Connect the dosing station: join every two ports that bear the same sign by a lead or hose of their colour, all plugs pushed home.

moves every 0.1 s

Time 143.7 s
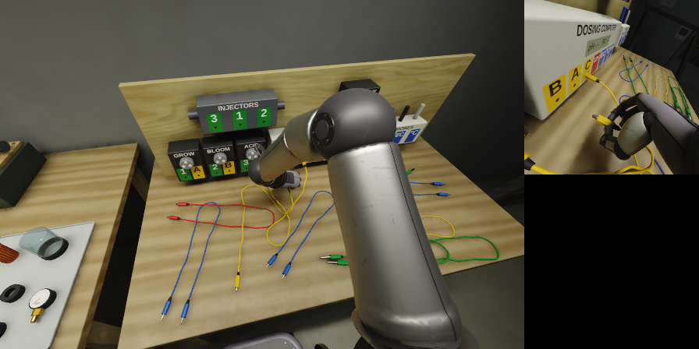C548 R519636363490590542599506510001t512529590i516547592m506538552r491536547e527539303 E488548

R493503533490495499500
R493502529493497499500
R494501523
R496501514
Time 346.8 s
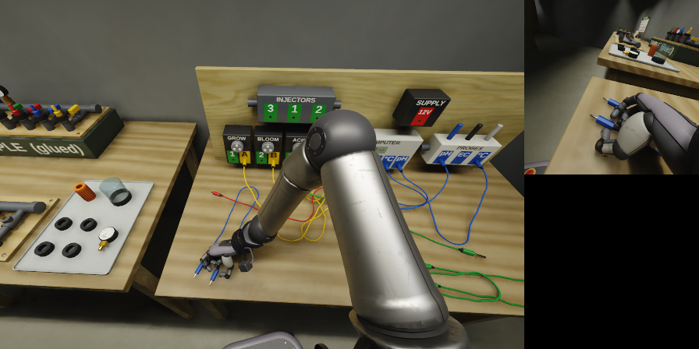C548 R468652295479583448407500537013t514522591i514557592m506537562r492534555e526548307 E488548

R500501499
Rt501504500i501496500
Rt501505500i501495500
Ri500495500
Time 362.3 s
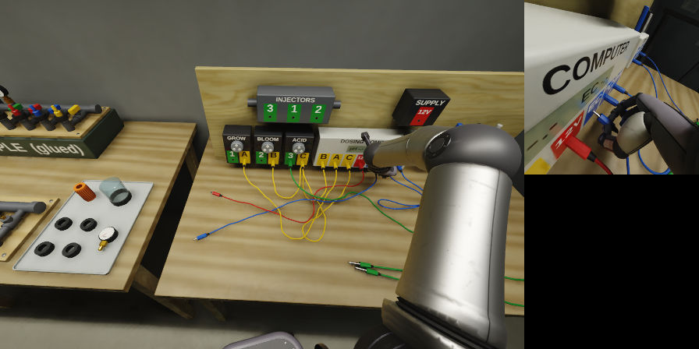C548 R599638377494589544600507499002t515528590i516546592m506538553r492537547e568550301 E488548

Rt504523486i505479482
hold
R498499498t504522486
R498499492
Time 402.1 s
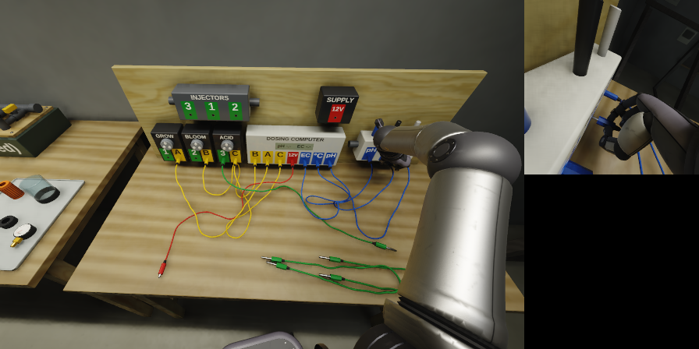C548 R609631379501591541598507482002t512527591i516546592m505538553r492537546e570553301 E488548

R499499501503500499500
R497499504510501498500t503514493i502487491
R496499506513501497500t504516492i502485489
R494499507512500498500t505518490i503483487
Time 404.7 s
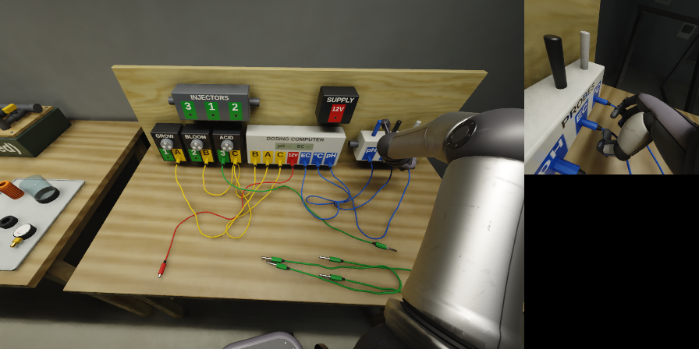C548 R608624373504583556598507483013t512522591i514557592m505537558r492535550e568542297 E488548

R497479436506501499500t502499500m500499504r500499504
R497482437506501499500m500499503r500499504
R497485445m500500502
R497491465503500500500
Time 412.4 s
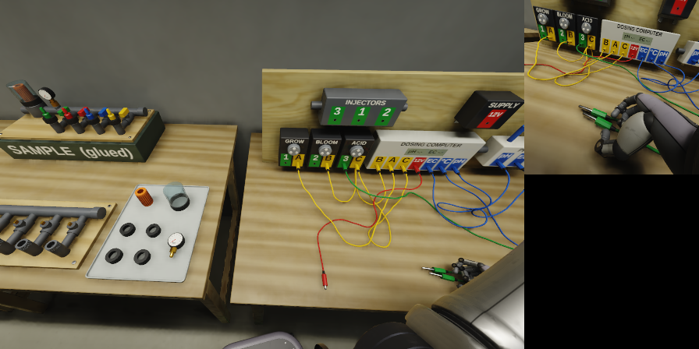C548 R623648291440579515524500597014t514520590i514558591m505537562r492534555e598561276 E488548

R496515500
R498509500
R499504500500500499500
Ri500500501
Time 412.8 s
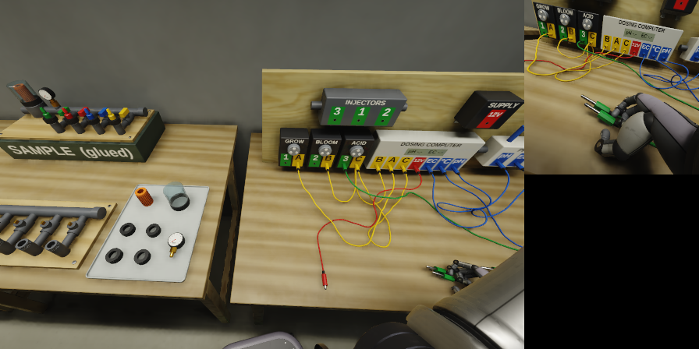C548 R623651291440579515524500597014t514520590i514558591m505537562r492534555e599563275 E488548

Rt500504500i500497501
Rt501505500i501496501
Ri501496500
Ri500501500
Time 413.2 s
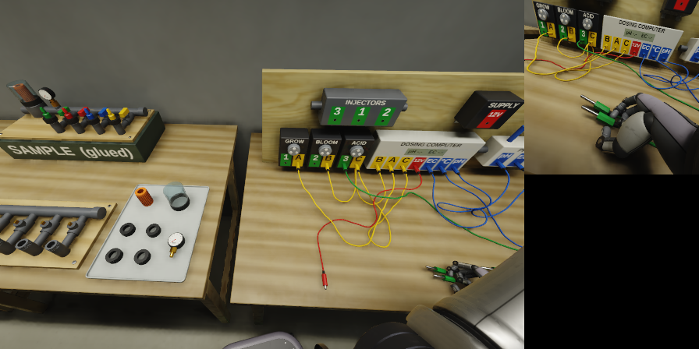C548 R623652291441579515524499597008t515525590i515554591m505537562r492534555e599563275 E488548

Rt500502500
hold
Rt500502500
Rt500502500
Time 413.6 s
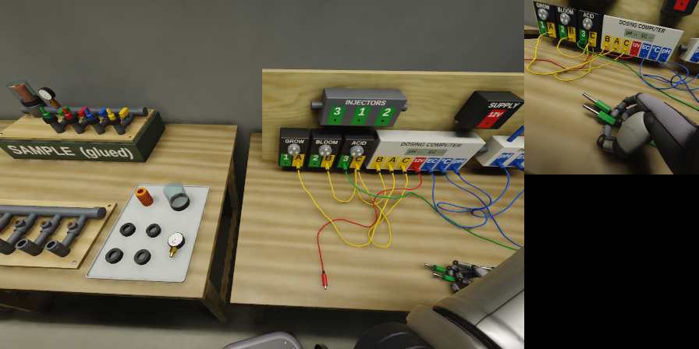C548 R623652291441579515524499597007t515527591i515556591m505537562r492534555e599563275 E488548

Rt500502500
Rt500502500
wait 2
Rt500499500
Rt500499499i500497499
Rt500503498i500494498m500500498r500500498
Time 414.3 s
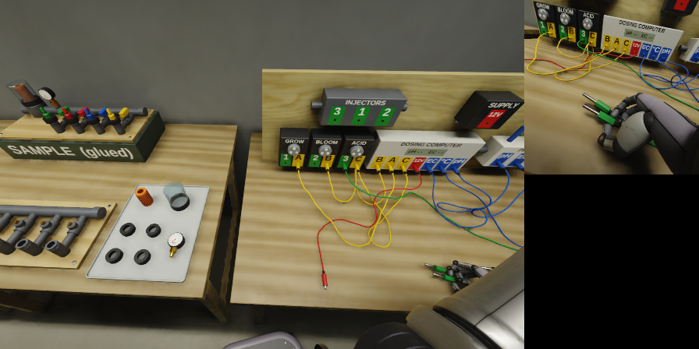C548 R623652291441579515524499597005t515529591i515556591m505537562r492534555e599563275 E488548

Rt501507496i501491497m500500497
Rt501507496i502492497r500500498
Rt501507497i501493497m500500497r500500498
Ri501493497r500500498
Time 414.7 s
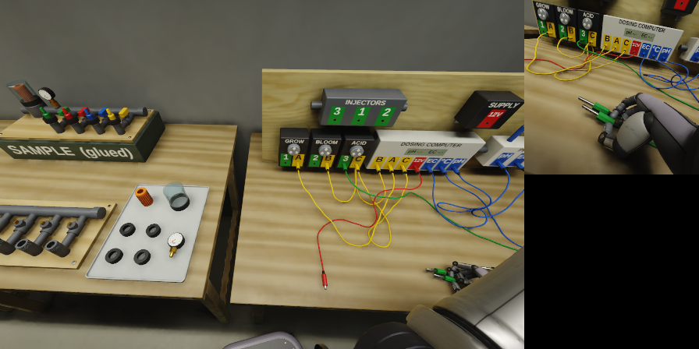C548 R622652291441579515524500597002t515530589i515552590m505537559r492534553e599563275 E488548

Ri501492497m500500497r500500498
Rt500507496r500500498
R499498500t500508496m500500497r500500498
R499496500
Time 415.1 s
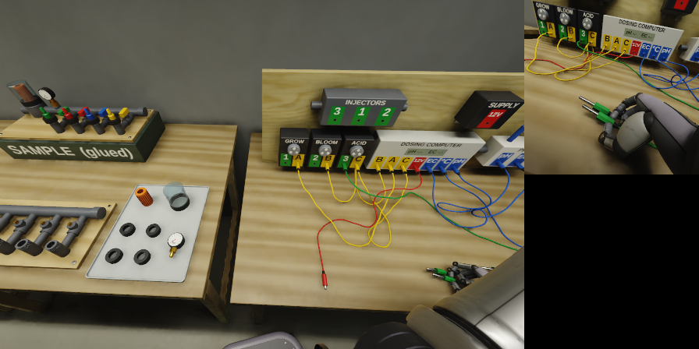C548 R622652291441579515524500597001t515531590i515552591m505537555r492534550e599563275 E488548

R499494500m500500498r500501498
R499493500
R499494500t500505498i501494498m500501499r500501498
Rt500503499i501496499m500501499
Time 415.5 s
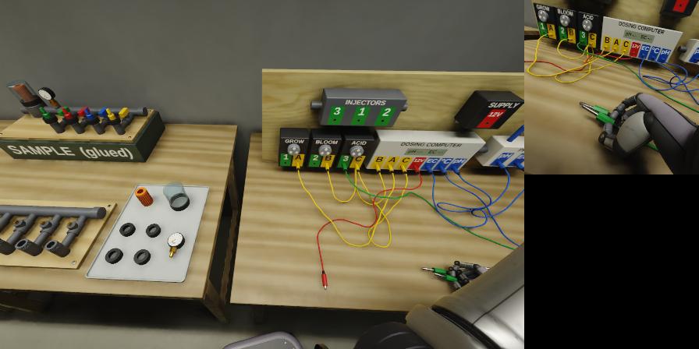C548 R622650291441579515524500597001t515530590i515552591m505537553r492535548e598562276 E488548

Rr500501499
hold
hold
R499489500t501507497i501493497m500500501r500500501
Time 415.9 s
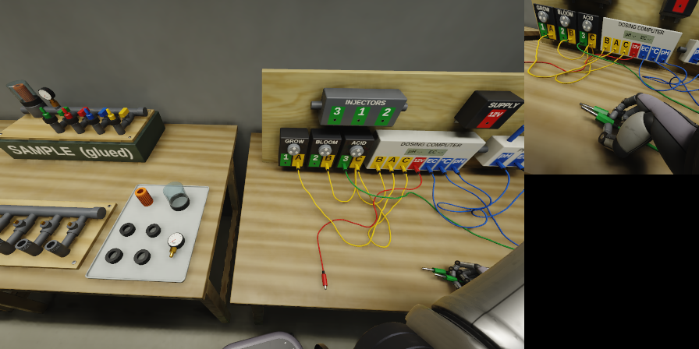C548 R622650291441579515524500597002t515530590i515552591m505538553r492536547e598562276 E488548

R499477500500500501500t501512493i502489494
R499464500501500503500t501513492i502487493e492483506
R499456500502500506500m500500499r500500499e492483505
R500447501502500509500t501511494i502489494e492481503
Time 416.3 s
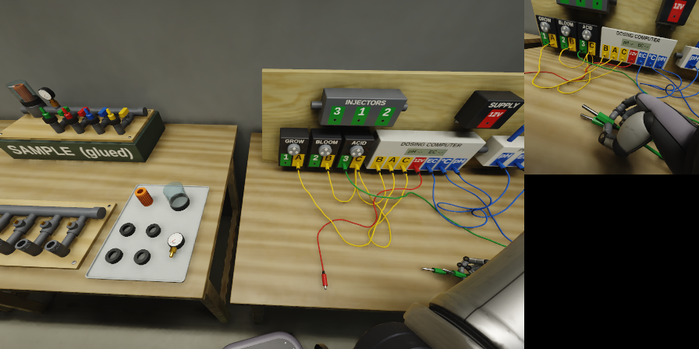C548 R622640291438577516524500597002t515530590i515552591m505538554r492536548e595557278 E488548

R499441504502501512500
R496443518502506513500t501514492i502487493
R491452534501512512500t502516491i503485491
R486467552500518510500t502518488i504483489
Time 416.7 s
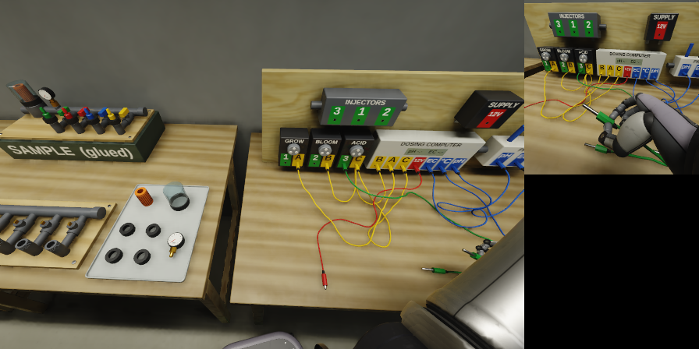C548 R621621296430568521529501596001t515531590i515552591m505538553r492536547e590549281 E488548

R482481563499521508500t502520486i504481487
R478489567499523508500t502516490i504484491r500501500
R475493567500524509500t501512493i502488493m500500499r500501499e467477516
R470494565503525509500t501514492i503486492e467476512
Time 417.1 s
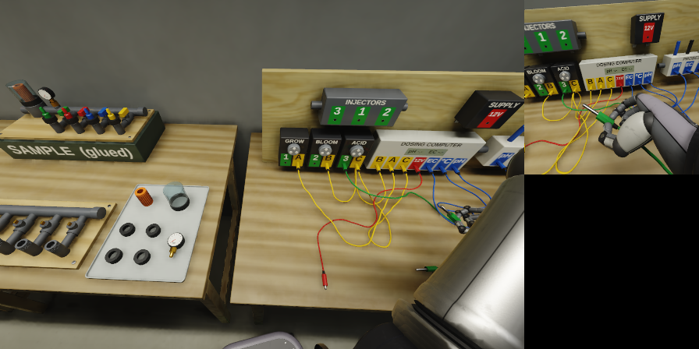C548 R615616318431561538552506585001t515531590i515552591m505538552r492537546e579541288 E488548

R465494562505525509500t502517489i504484490
R457494557508525509500t502519487i504482488m500500501r500500501
R450495552510525509500t503521485i505480486
R442497544512524508500t503520486
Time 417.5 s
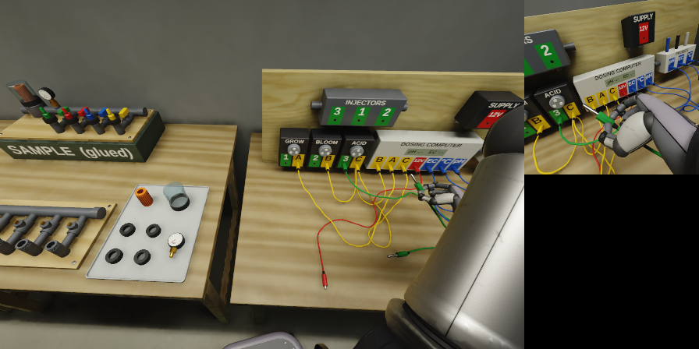C548 R602614339439550562574507567001t515531590i515552591m505538553r492537547e568533290 E488548

R436499535512522506500t502516490i504484490m500500499r500500499
R430502525511521503500t501512493i503488493e464493511
R427505517509519501500t500511494i502489494e458498515
R426509510505518499500e451501517
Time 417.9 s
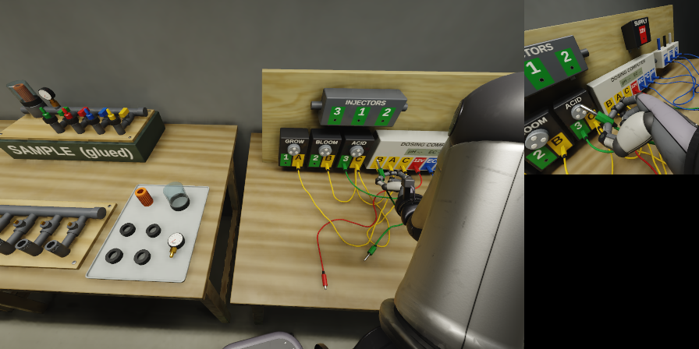C548 R583614350452538579587505550002t515531590i518552592m505538552r492537546e556530293 E488548

R426510505501517497500
R426513501496517496500
R426515499491517495500
R426517498485517496500
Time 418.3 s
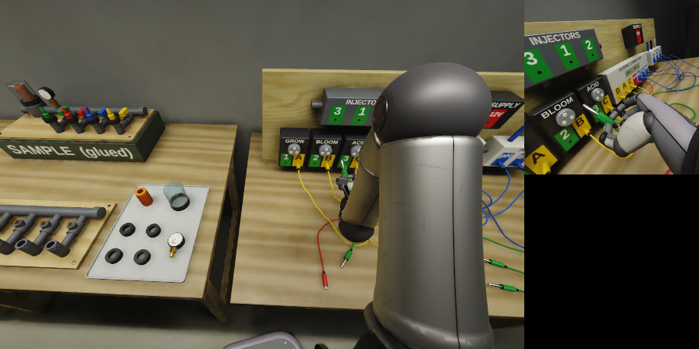C548 R556618352473541587596501529001t514531590i515552592m505538552r492537546e537530297 E488548

R427519497479517497500t502512493i503488493m500500501r500500501
R430521498474517499500t502514491i503486491
R434522501471516501500t503517489i503484489e459501488
R440524508469514503500t503519487i502482487e482508501
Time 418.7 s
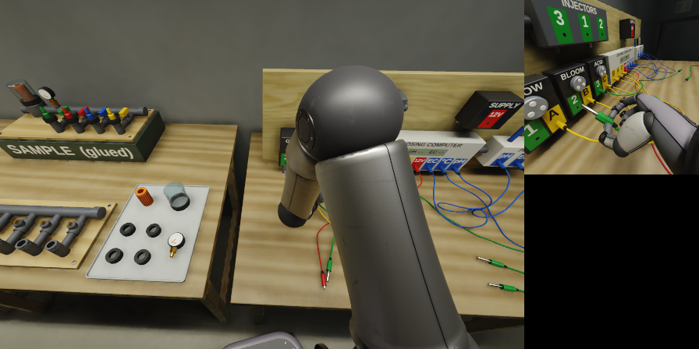C548 R534626352491564577600502509001t515531590i516552592m505538552r492537547e518529292 E488548

R449525516468512504500t503521486i503480486e504517517
R467525525472508504500t503522484i505479485
R484522531477504503500i505479484
R496515524486501501500
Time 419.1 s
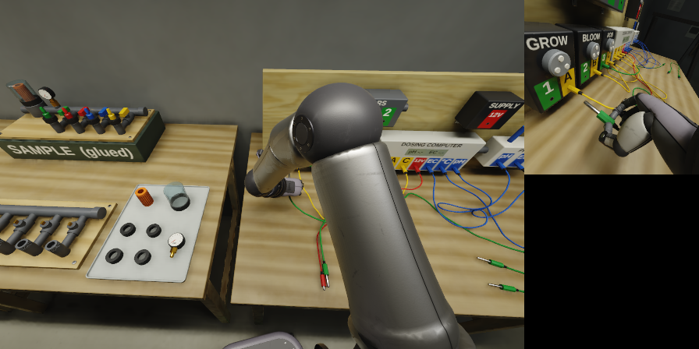C548 R520635358496585553600507497001t515531590i515551591m505538553r492537547e520536299 E488548

hold
R501501503498499500500t503520486i505480486
Rt502516489i503483489m500500499r500500499
Rt502512493i503487493m500501499
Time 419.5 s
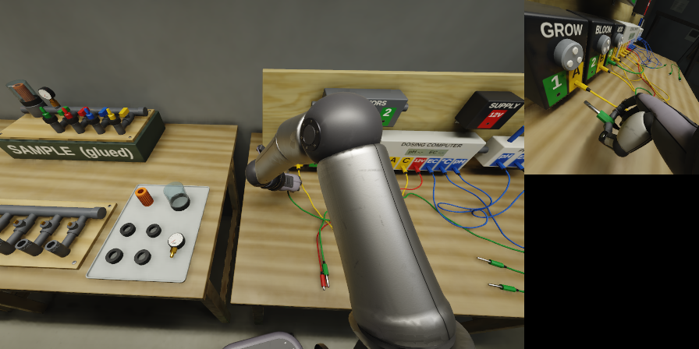C548 R520637362495588547600507497001t515531590i515552591m505538552r492537546e523540302 E488548

R500499499t501510494i502489494
hold
Rm500500501r500500501
R499499498
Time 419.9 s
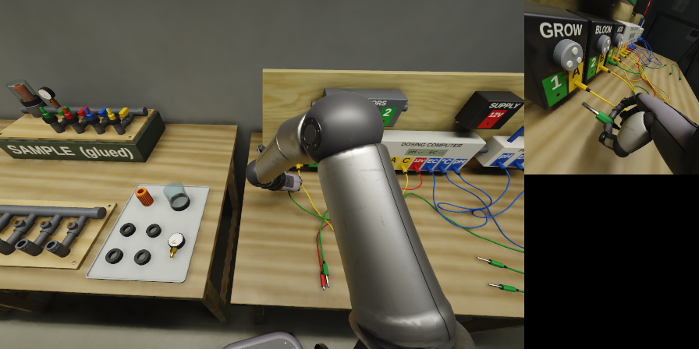C548 R520637361495588547600507497002t515531590i516552592m505539552r492537546e523539302 E488548

R500499498
R500499498
hold
hold
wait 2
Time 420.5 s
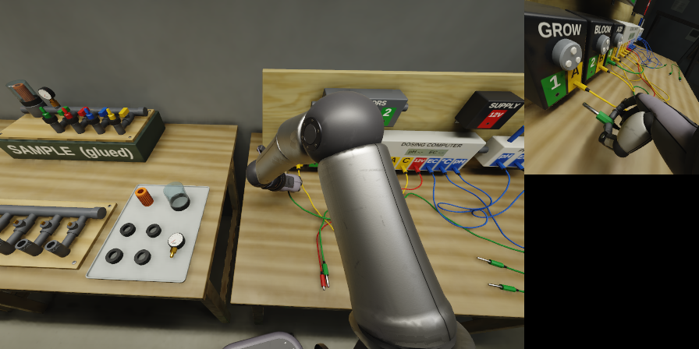C548 R520637361495588547600507497002t515531590i515552592m505539552r492537547e523539301 E488548

R499499505495501502500
R498500511490501504500
R498500517486502506500
R500501521485501506500
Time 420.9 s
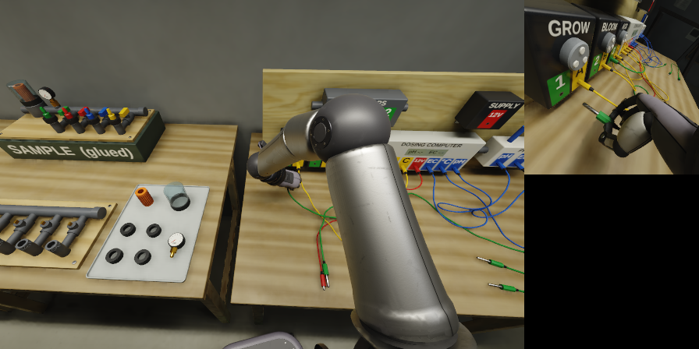C548 R520637364492592540599510495002t515531590i515552592m505539552r492537547e527542304 E488548

R500501522489501504500
R501501521494500503500
R500500514498500501500
hold
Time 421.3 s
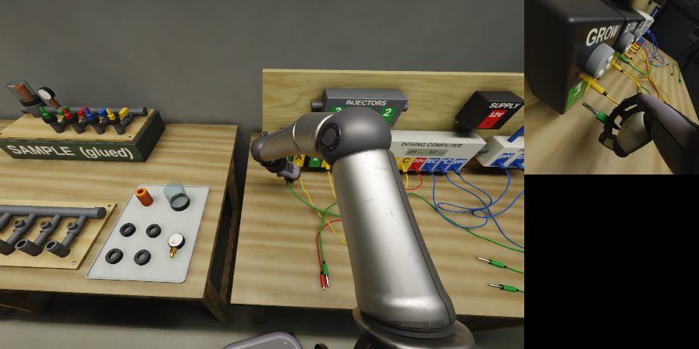C548 R520638371489595530599514493002t515531590i515552592m505539552r492537547e531548307 E488548

hold
hold
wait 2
R500500502
R500500504
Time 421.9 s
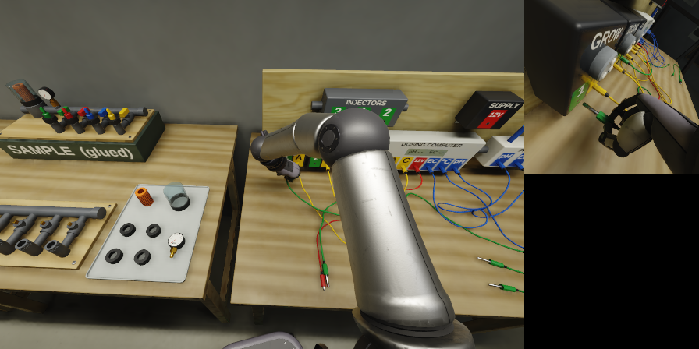C548 R520638371489595530599514493002t515531590i515552592m505539552r492537547e531548308 E488548

R500500505
R500499506
R500499505
R500499505
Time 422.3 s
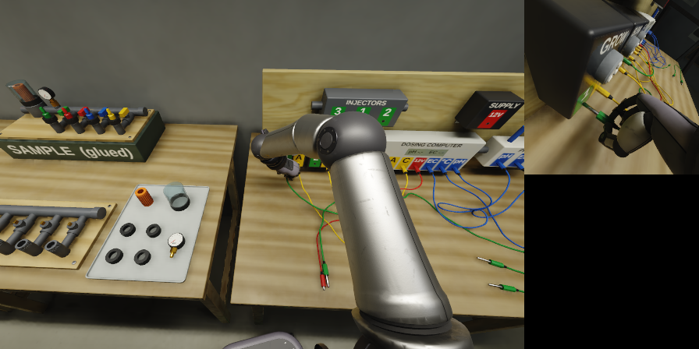C548 R520638374489595530599514493002t515531590i515552592m505539552r492537547e531550308 E488548

hold
hold
hold
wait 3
R499498500
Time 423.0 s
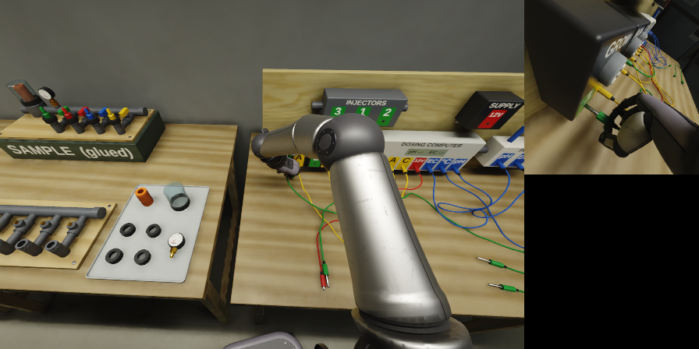C548 R520638374489595530599514493002t515531590i515552592m505539552r492537547e531551308 E488548

R499498503
R499499505
R499499506
R499499506
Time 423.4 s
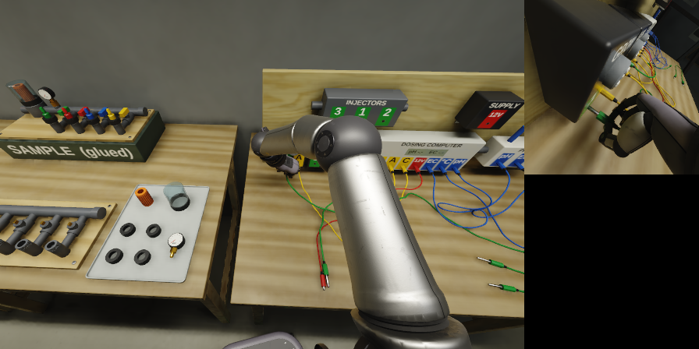C548 R520638376489595530599514493002t514531590i515552592m505539552r492537547e530552309 E488548

R499499507
R499499508t503513493i502487492m500499500
R499499509t504515491i503485490
R498500509t504517489i503483489
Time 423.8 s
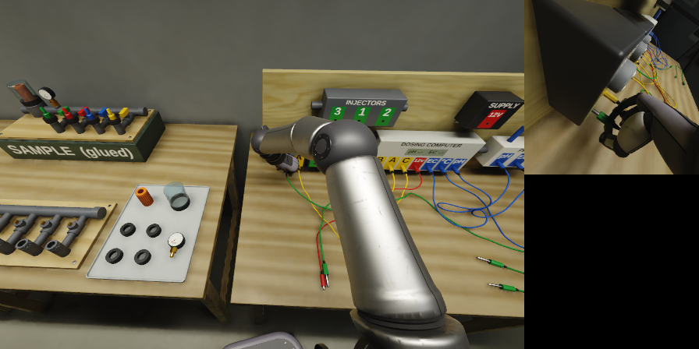C548 R520638378489595530599514493001t514531590i515551591m505538553r492537547e530554310 E488548

R497499509t505520487i504481487
R497499510501499500500t505521486i504479485
R498498512t506522485i505478484
R499497513
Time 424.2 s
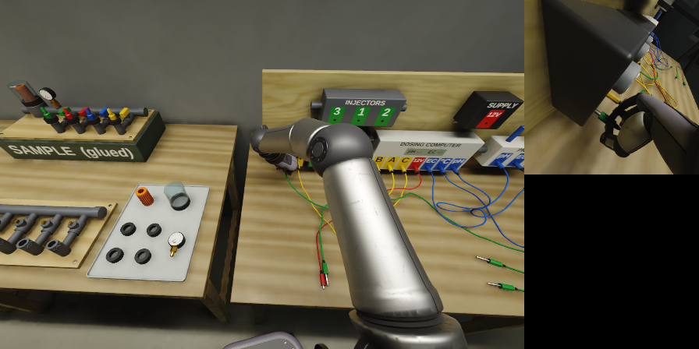C548 R519638380489595530599514493000t513532590i515552592m505538553r492537547e529556311 E488548

R500497515t505522484
R501499516
R500500515
R498500513
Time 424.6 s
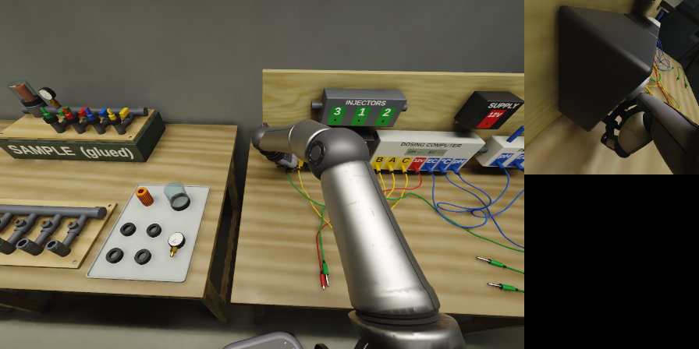C548 R520639383489595530599514493000t512532589i515552592m505538553r492537547e529558312 E488548

R497499510
R497498510
R498497510
R499496509
hold
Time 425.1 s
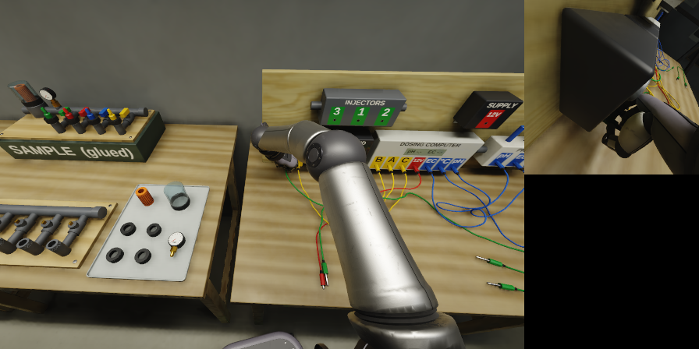C548 R520638384489595530599514493000t511533589i515552592m505538553r492537547e528560312 E488548

hold
hold
R499497506
R499498503t506516489i504482488
R499499500t502506497i501493497
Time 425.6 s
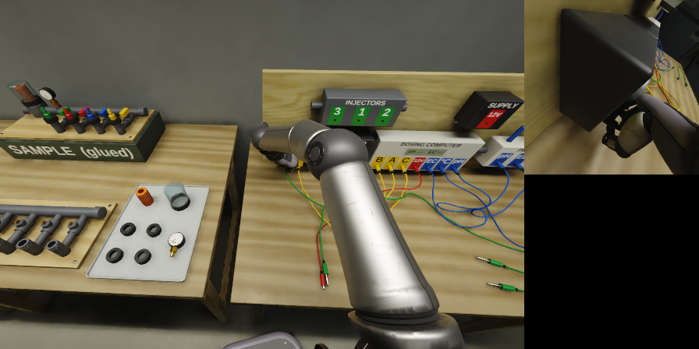C548 R520638383489595530599514493000t511532589i515552592m505538553r492537547e529559312 E488548

R499499498t500499500i500501500
R499500498t500498500i500502500
R499499497t500496500i500503500
R499491493t500496500i500503500
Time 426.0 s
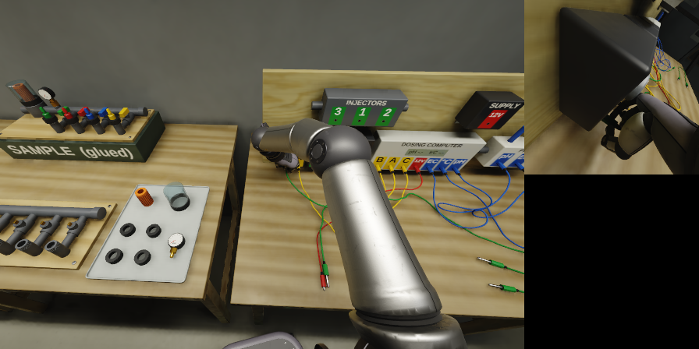C548 R520638382489595531599514494005t511529589i515556592m505538553r492537547e529557310 E488548

R498482485501500500500t501491501i499505499m500499504r500498504
R498477472506501499500t502493501i499503499m500500505r500499504e501459484
R497477458512502499500t503495501i500500499m500500505r500499504
R496479443518502498500i500498500m500500505r500499504
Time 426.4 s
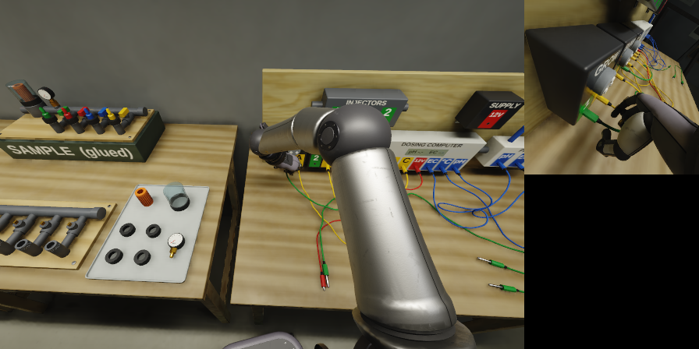C548 R519631373490592539599514494013t513522590i514558591m505537558r492535551e530546306 E488548

R496480433522503498500m500500504r500499504
R498483434521503499500m500500503r500499503
R499486443518503499500m500500502
R500491463512503499500r500500501
